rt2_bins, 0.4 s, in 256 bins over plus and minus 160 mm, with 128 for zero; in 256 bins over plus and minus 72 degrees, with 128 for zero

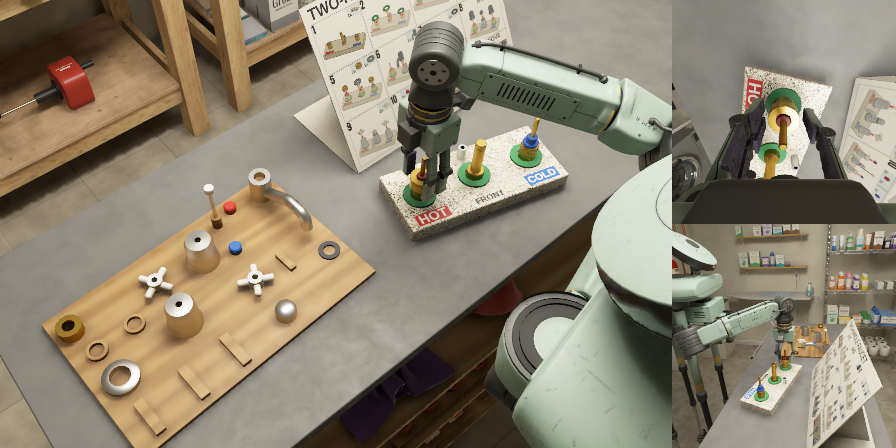R 564 -202 82, 0 0 -100, 98 -22 0, 49. Base. Camera 172 435 943, 40 -44 -80, -75 -66 -1

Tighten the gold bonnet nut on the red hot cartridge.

0 128 128 128 128 128 206 193 128 128 128
